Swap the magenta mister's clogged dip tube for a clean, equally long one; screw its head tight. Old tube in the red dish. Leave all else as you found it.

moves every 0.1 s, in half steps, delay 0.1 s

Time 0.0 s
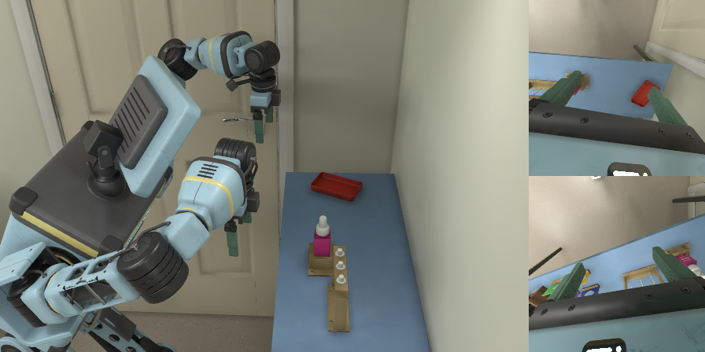C534 R480709504500600500522500598110e446669437 L494693599501600500522500597110e433656643

hold
R500496500e504504500 L500496500
R498484501e512510501 L498484501e497484499
R498470501e514506502 L498468501e495470498
R498456501499500498500e512494505 L498456501499500498500e494458496
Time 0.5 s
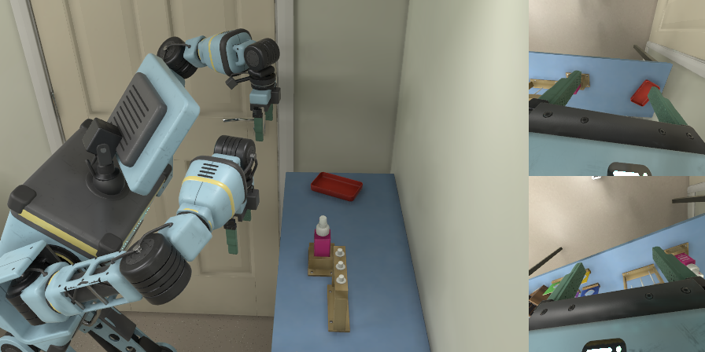C534 R479705504500600500522500598110e448670437 L494689599501600500522500597110e432653643

R500446500e508484507 L497446499e493452495
R498446501e504478509 L498448501e493452495
R498454501500500500500e501474506 L498454501e494454496
R500458500e498474505 L500460500e495454498
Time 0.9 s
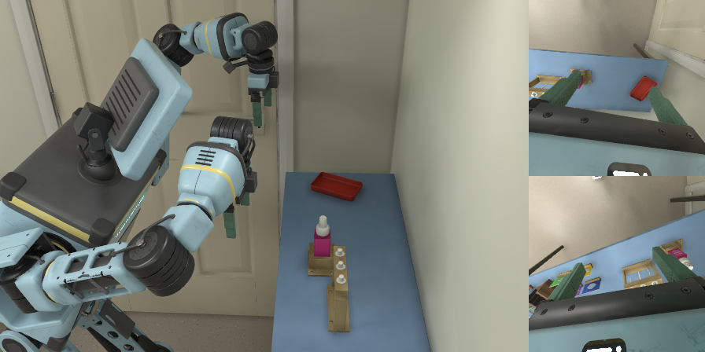C534 R479694504501600500522500598110e448666439 L493678599502600499522500597110e431643642

R500458500499500498500e496470506 L500458500501500497500e492452497
R498458501e495468507 L498456501e492452497
R498458501e494468505 L497458499e492452497
R500460500e492468506 L500460500e494450496
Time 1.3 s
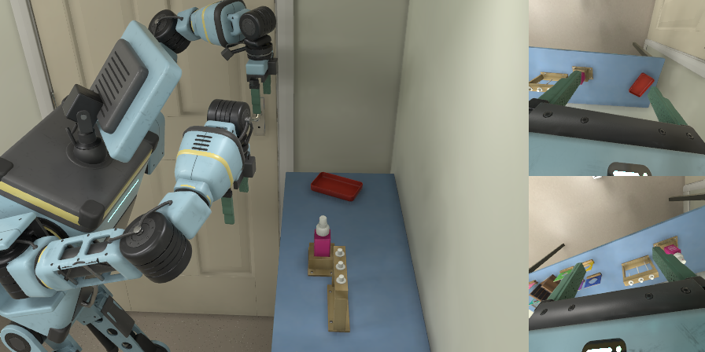C534 R479684504502600500522500597110e447659440 L493668599503600500522500597110e429632641

R500458500e491468509 L500458500e493448495
R501458502e489470510 L500458500e493448495
R501462502e488474513 L500462500e494448492
R503472501e486482512 L503472501501500502500e496452491
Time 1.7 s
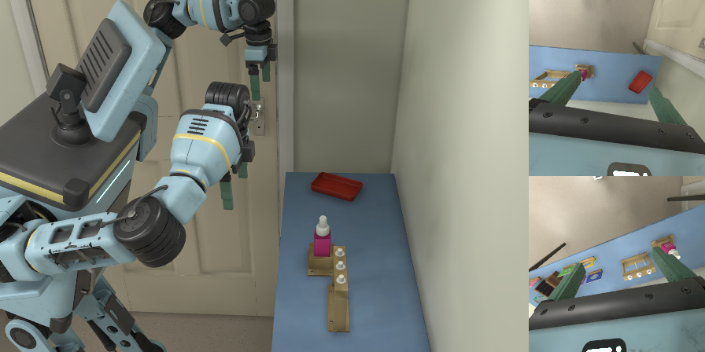C534 R479675504502600500522500598110e445652443 L493659599503600500522500597110e427621639

R504488498501500502500e487494511 L506488499499500503500e503460492
R505502497502500504500e496510509 L508502498499500503500e506482495
R504508500 L506508499501500502500
hold
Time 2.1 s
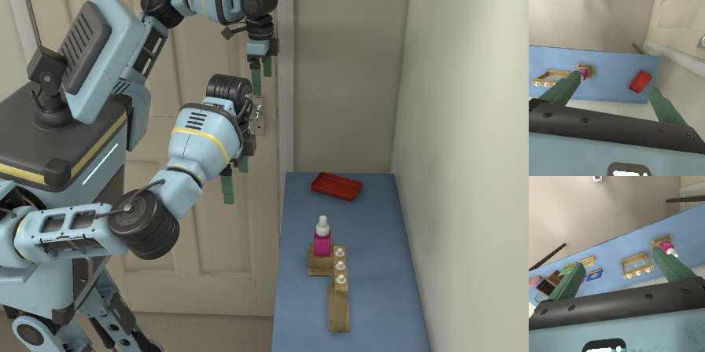C534 R480675504500600501522499597110e444653444 L494659599500600500522500597110e429616638

hold
hold
B501500501
B508500508
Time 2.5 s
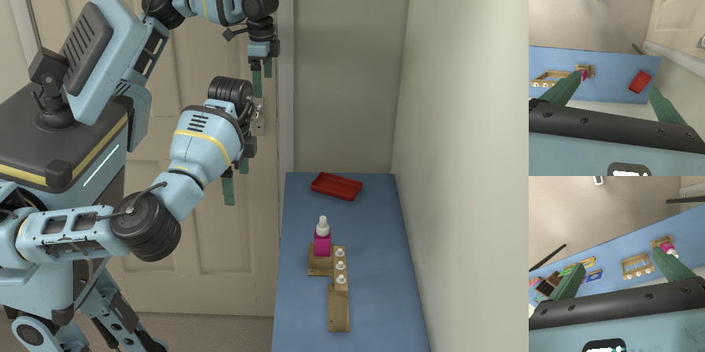C534 R480674504500600501522499598110e444653444 L494658599501600500522500597110e428616638

B522500521
B537500536
B549500547
B556500553
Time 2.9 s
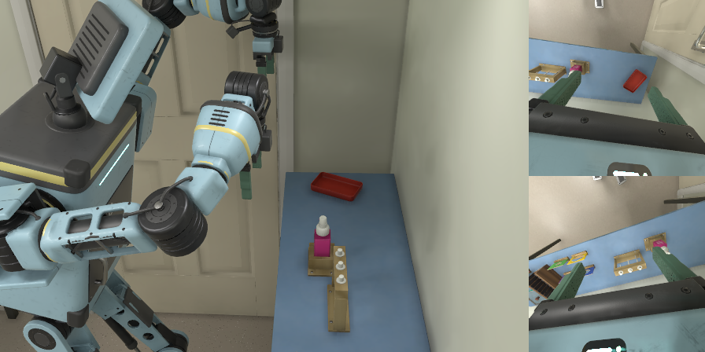C534 R491674510501600501515499599110e457653447 L498658605501600500515500599110e430616639

B557500555
B553501551
B545501543
B532500531
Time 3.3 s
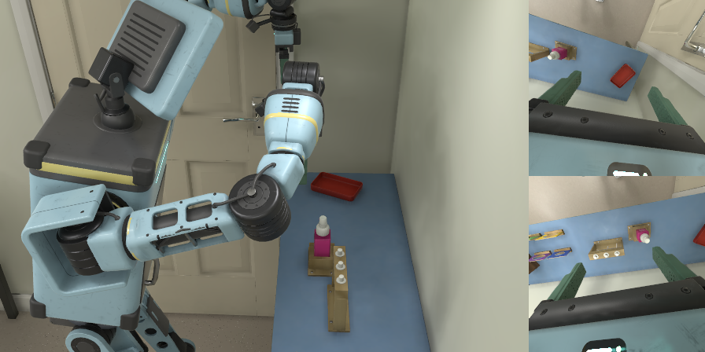C534 R520675526500600501498499600110e499653459 L510659621501600500498500600110e436616643

B516500517
hold
hold
R493496499
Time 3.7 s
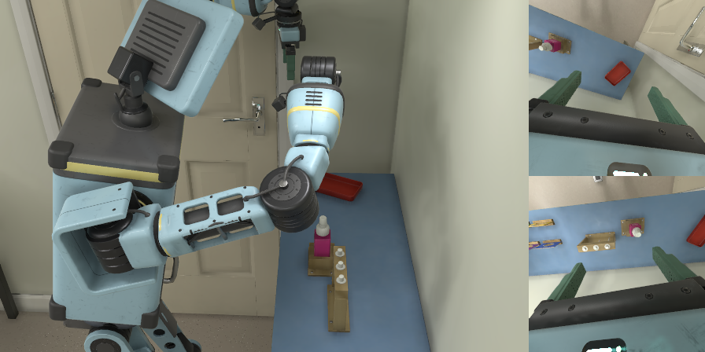C534 R522674529500600501495499600110e505653462 L510658624501600500495500600110e436616644

hold
hold
hold
hold
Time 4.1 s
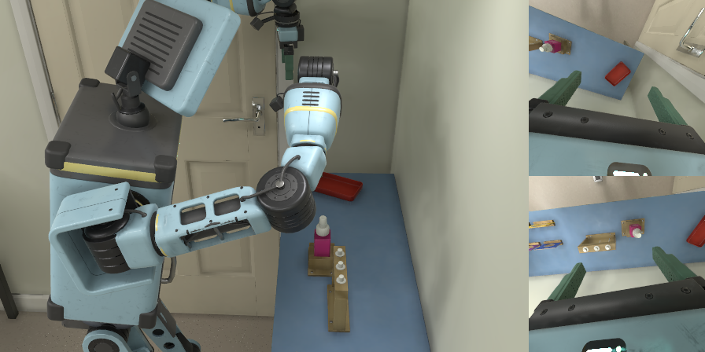C534 R523675529500600501495499600110e505653462 L511659624501600500495500600110e436616644

hold
hold
hold
hold
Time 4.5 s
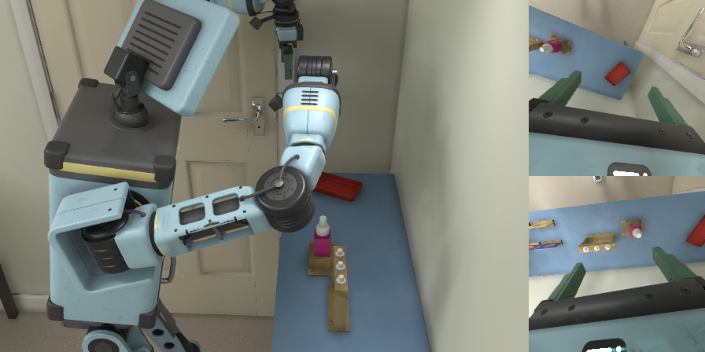C534 R523674529500600501495499600110e505653462 L510658624501600500495500600110e436616644

L499498503
L501498506500498496500
L502498513501494493500
L504498516501494493500
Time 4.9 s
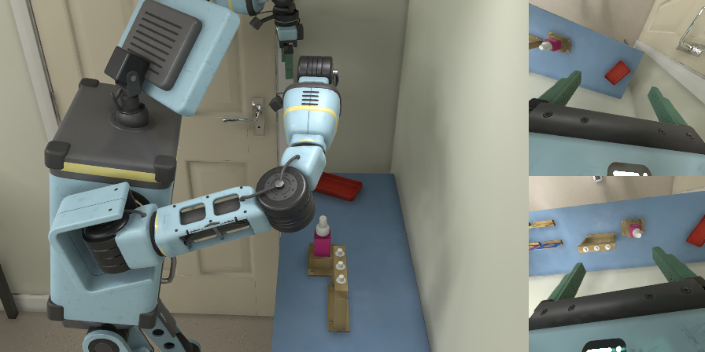C534 R523674529500600501495499600110e505653462 L511658625504600501493500600110e435617645

L504496521500492491500e482500504
L505494524500490487500e476500505
L505494529501490484500e473502509
L505492533500488482500e472506512
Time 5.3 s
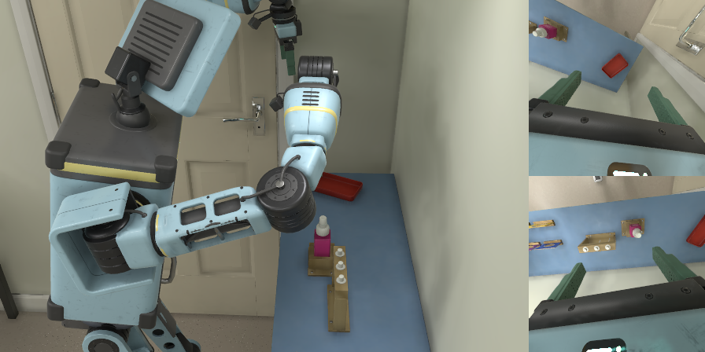C534 R523674529500600501495499600110e505653462 L512657630512599501486501599110e431617646

L507492537499486480500e469506513
L507494541499486480500e467510514
L506490544500486478500e462510514
L507492546499484476500e463516516
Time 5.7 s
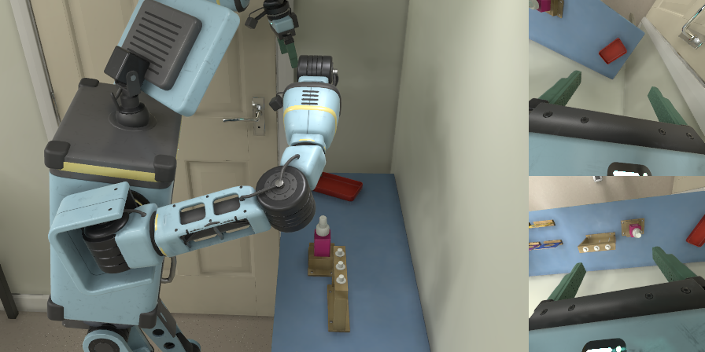C534 R523674529500600501495499600110e505653462 L513655639527596503476504597110e424619649

L507488550498482474500e460518518
L508490552497484472500e460522518
L508490552496484470500e457524517
L508492552495484469500e458528519
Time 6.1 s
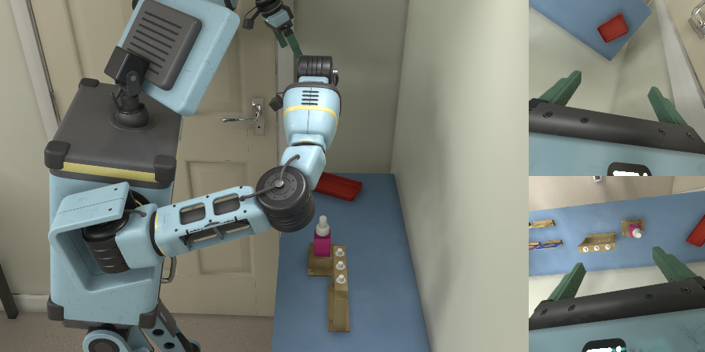C534 R523675529500600501495499600110e505653462 L515653650546589505466513593110e415624653

L507488550495484469500e458532519
L508490547495486467500e461534520
L512494546495486467500e465540520
L514488542493488463500e465542520
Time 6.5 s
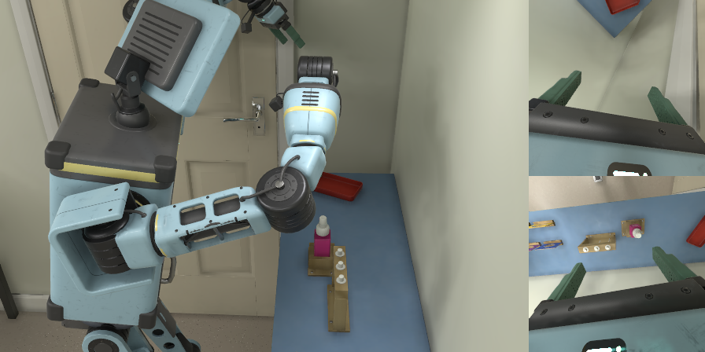C534 R523674529501600501495499600110e505653462 L517651661566575507461526588110e407631658

L516492537493490463500
L517486529493492463500
L520488521491494464500
L523486515490498462500
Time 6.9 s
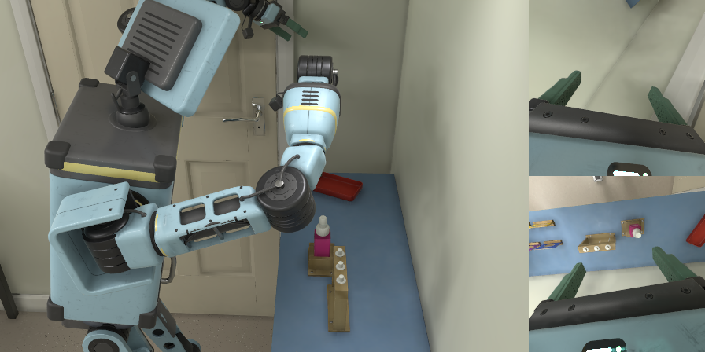C534 R523674529500600501495499600110e505653462 L521648668583555507465542584110e402642662

L526482507491500460500e491554518
L530478501490502458500e497556517
L534470496493502454500e506556517
L542464495497504450500e518558518
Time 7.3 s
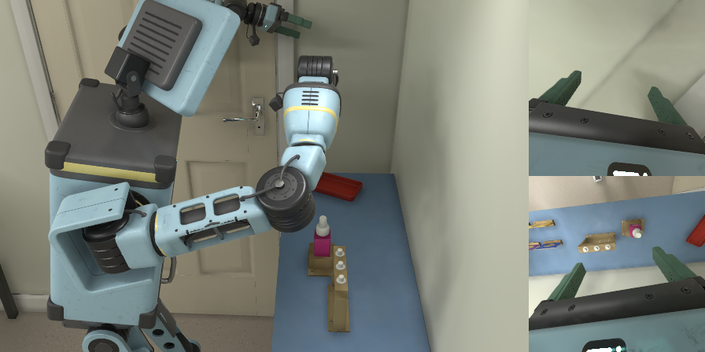C534 R523674529500600501495499600110e505653462 L527644669596527504481556580110e401654666

L547454492502506445500e529556517
L546458490508508449500e536550513
L540462487513510455500e538540510
L535468480516512461500
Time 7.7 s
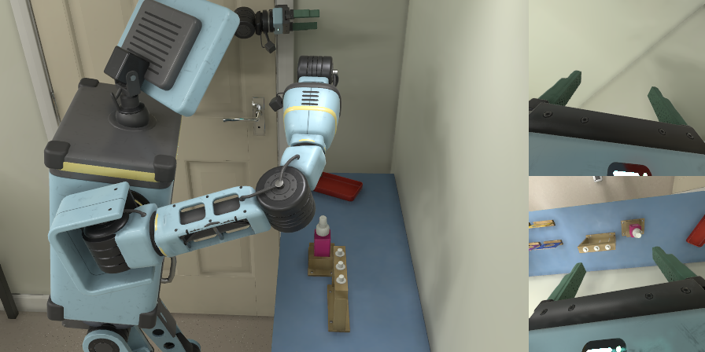C534 R523675529500600501495499600110e505653462 L536635666599490498507554584110e409664669

L529472472520514463500
L528488462521516467500
L526496453523518470500
L523506444526522476500
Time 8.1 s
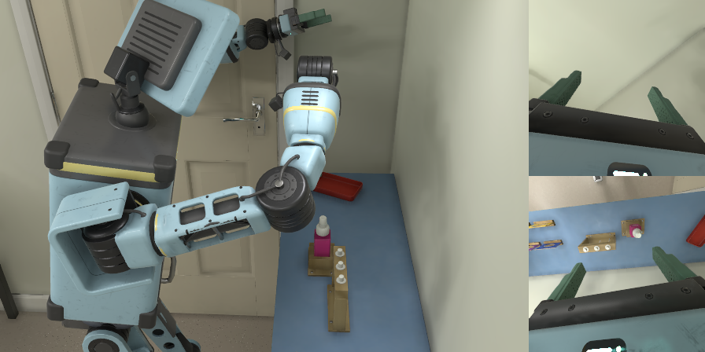C534 R523674529500600501495499600110e505653462 L542631658593467483529536589110e417670669

L520516436529526481500
L517528427530528485500e542520499
L513540419531530487500e541514497
L510546417533532490500
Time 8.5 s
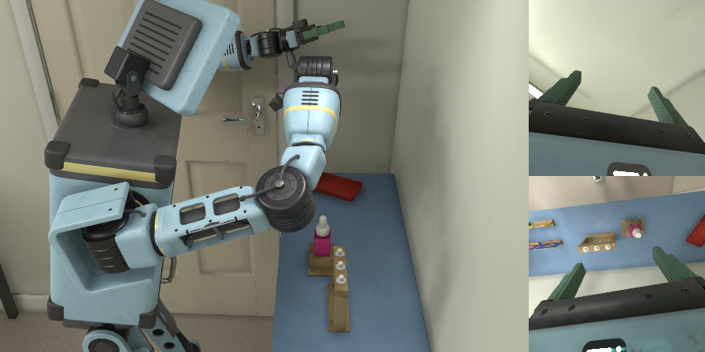C534 R523674529500600501495499600110e505653462 L546637643582463456551512585110e426674669

L510560417534534496500
L506568419534534501500
L501578421536532504500
L496584426535532507500
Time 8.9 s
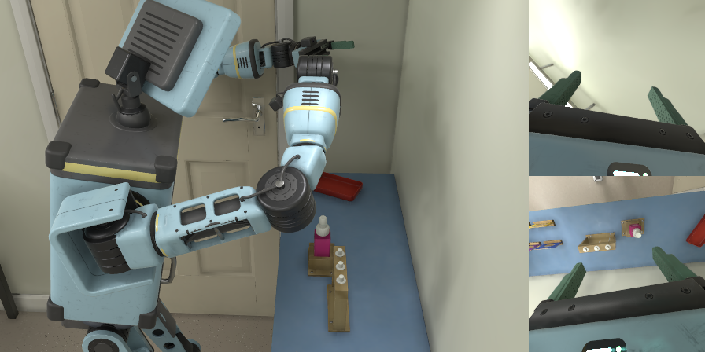C534 R523674529501600501495499600110e505653462 L547652625568477430570492571110e434677668

L494588434536532509500
L493592441535530512500
L490592449536528513500
L487592457535526516500
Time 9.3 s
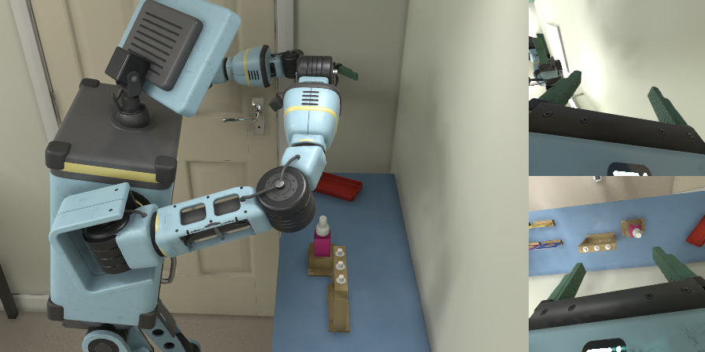C534 R523674529500600501495499600110e505653462 L546671612550503414585482549110e442678666

L486592467536524518500
L484586477534522519500
L485582483533520517500
L484578490531518518500
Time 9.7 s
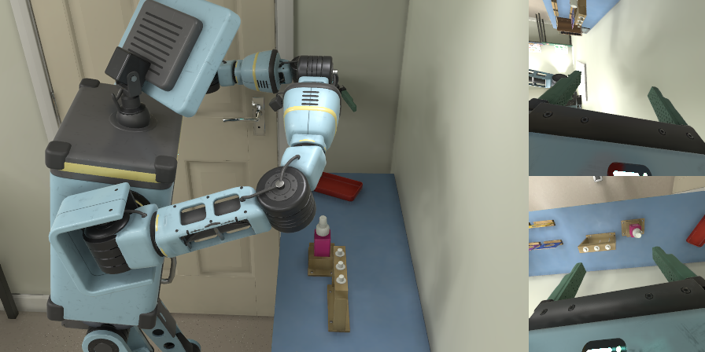C534 R523674529500600501495499600110e505653462 L542690606533531411594484530110e448679663

L485572496531516518500
L485564501529512517500
L486558503525510514500
L487552506524510512500
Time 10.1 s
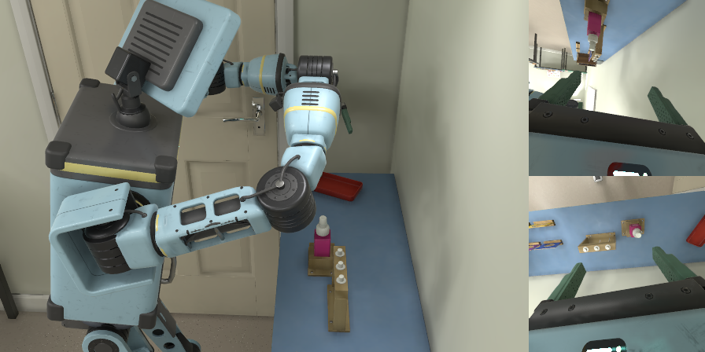C534 R523674529500600501495499600110e505653462 L539703606521550416598490519110e451678662

L488544508522508513500
L489538510520506512500
L492532511518506509500
L493524508515506508500
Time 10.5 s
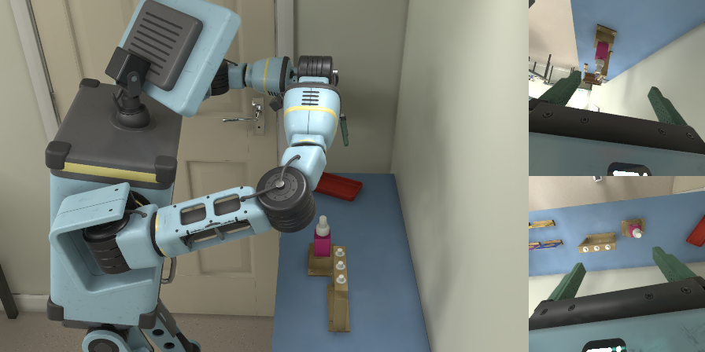C534 R523674529500600501495499600110e505653462 L537713608511566425599497511110e455678660

L495518507510504506500
L496512506506502504500
L497510504505500502500e505508497
hold
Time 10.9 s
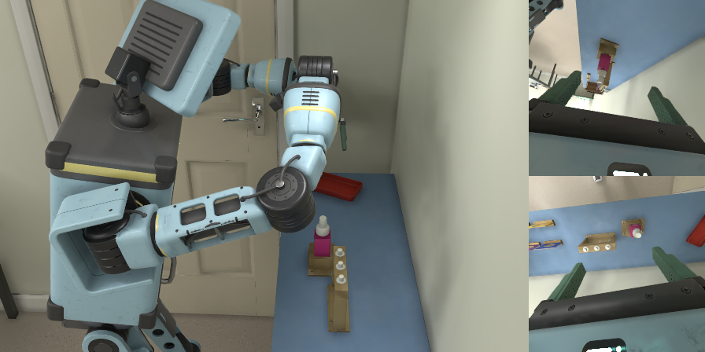C534 R523674529500600501495499600110e505653462 L536716609507570429600500509110e456678659

hold
hold
L500500500500500500500
R500500500500500500460
R502506504500510500460e498494501
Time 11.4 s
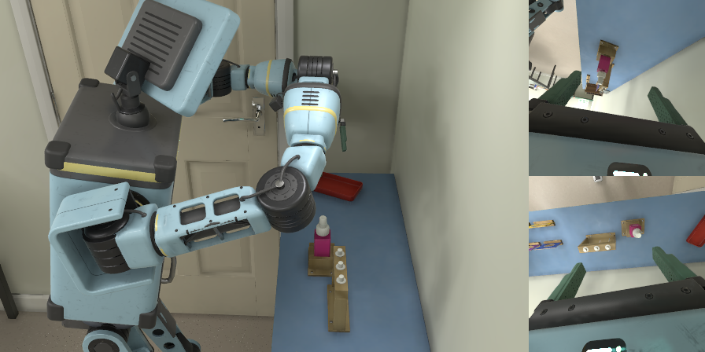C534 R523674529500600501495499600110e505653462 L536717609507571430600500509110e456679659

R504516512500526500460e496484500
R509528522500548500469e492470502
R513540530500566500500e489462510
R514546533500578500500e492478520 L500498500
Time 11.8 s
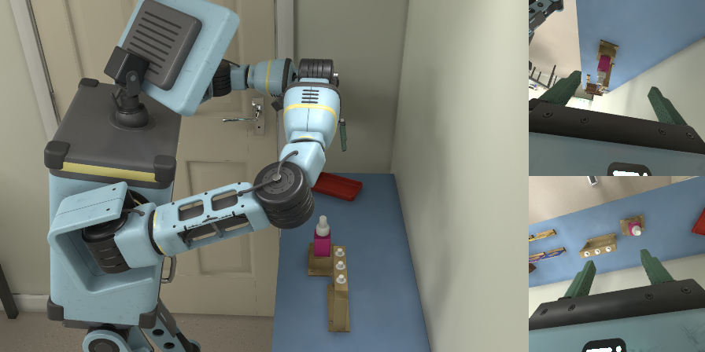C534 R524679532500600500521500598065e503647463 L536717609507571430600500509110e456679659

R516548537500584500500e496498529
R516556537500586500500
R514558538500586500500
R515558539502586499500
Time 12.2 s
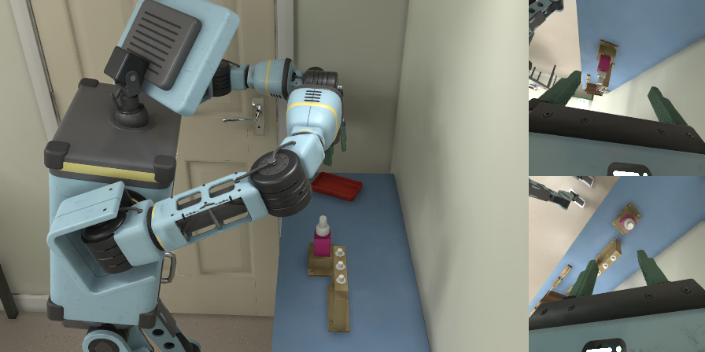C534 R528690540500600500574500567065e503649470 L536717609507571430600500509110e456679659

R514566538502586499500
R513580530500576500500
R508590521500558500500e505536520
R504596512500540500500
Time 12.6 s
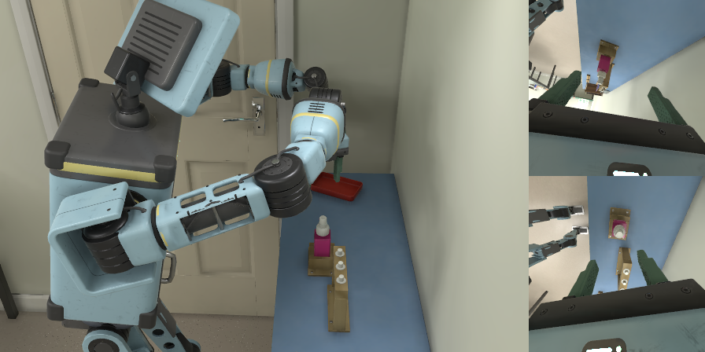C534 R531706547500600500599500515065e504657476 L536716609507571430600500509110e456679659

R502592504500524500500
R500578500500512500500
R497556499502506499500
R498528501502504499500
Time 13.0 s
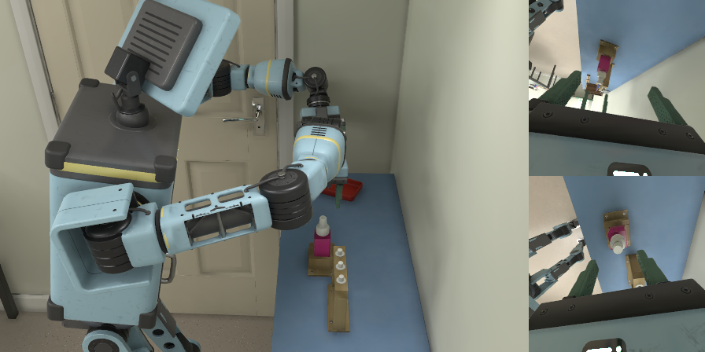C534 R531724548499600500600501499065e505665476 L536716609507571430600500509110e456679659

R500510500
hold
hold
R502514499500500500483
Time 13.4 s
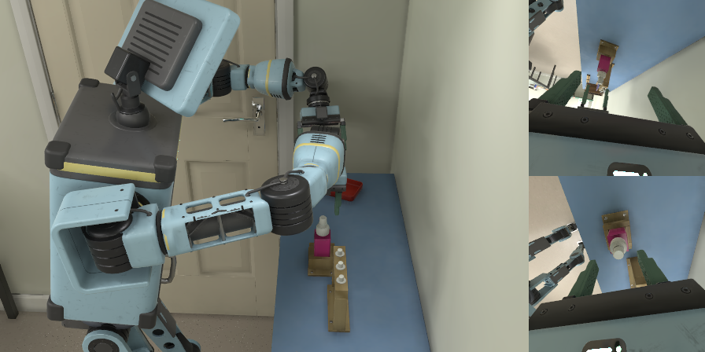C534 R531726548500600500600500497065e505666476 L536716609507571430600500509110e456679659

R503528501
R503538501
R503538501e498514505
R501542502e499514507
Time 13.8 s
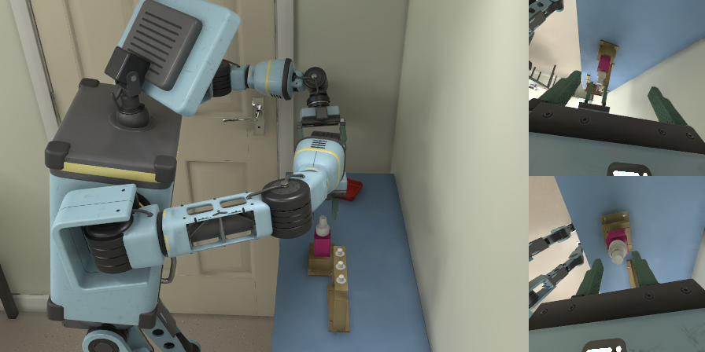C534 R531733548500600500600500497048e505670477 L536716609507571430600500509110e456679659

R501540502499502498500
R501540502
R503528501
R502516499
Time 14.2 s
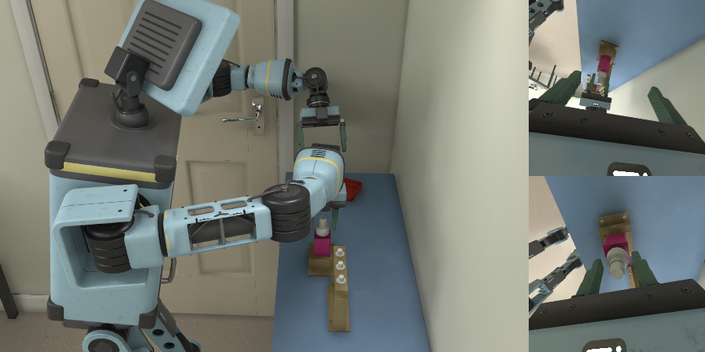C534 R532741549500600500600500496048e505673478 L536716609507571430600500509110e456679659

R500506500
hold
R500500500500500500460
R500500500500500500460
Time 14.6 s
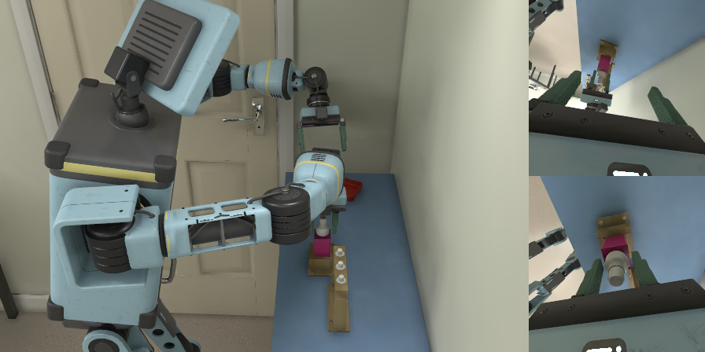C534 R532743549500600500600500496048e505674478 L536716609507571430600500509110e456679659

R500498500500500500460
R500500500500500500466
hold
R500500500
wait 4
R500500500500476500500
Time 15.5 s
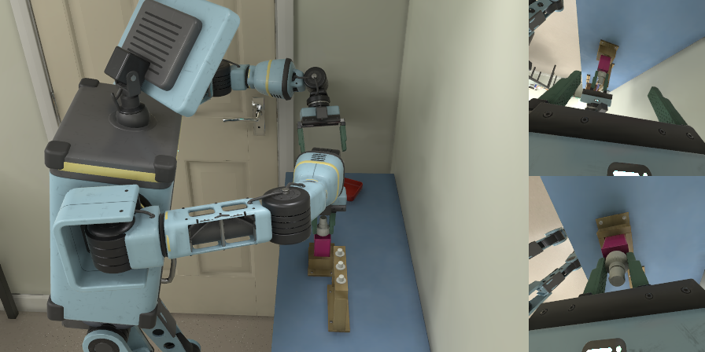C534 R532742549500600500600500496033e505674478 L536716609507571430600500509110e456679659

R500500500500450500500
R500500500500424500500
R500498500501404502500e500500500
R500498500501394502500
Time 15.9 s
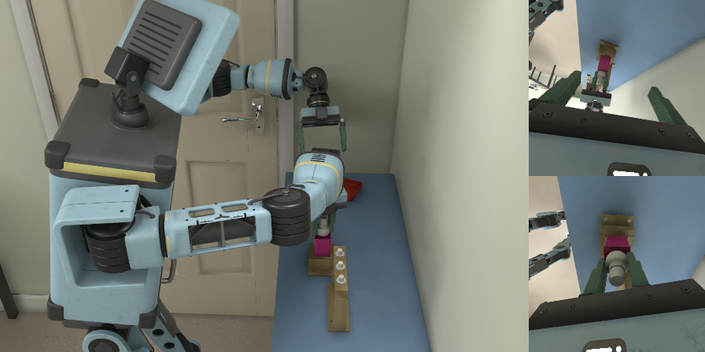C534 R532742549500600500593500538033e505675478 L536716609507571430600500509110e456679659

R500498500500392500500
R500500500500394500500e501502502
R500500500500394500500
R500500500500392500500
